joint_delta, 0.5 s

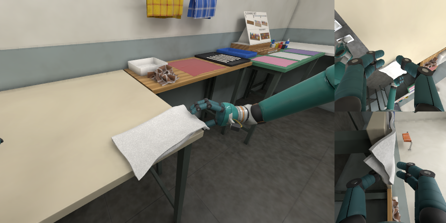R joints 34 59 -77 51 28 76 34, 444 -340 783, 53 85 0, -1 0 100, 25, tips 0 -20 143, 12 22 145, -12 21 145. L joints 116 56 -129 122 -118 19 80, 425 96 905, 27 -40 -88, 85 -33 41, 25, tips 0 22 146, 12 -21 147, -12 -20 147. Torso joints 486. Base. Head -34 34. Camera 181 -50 1061, 68 -47 -57, -57 -82 0

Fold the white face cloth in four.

R498510502517501494497495t500500502i500497501m500498501 L500500500500500500500501t500499500i500500500m500500500 B500500500
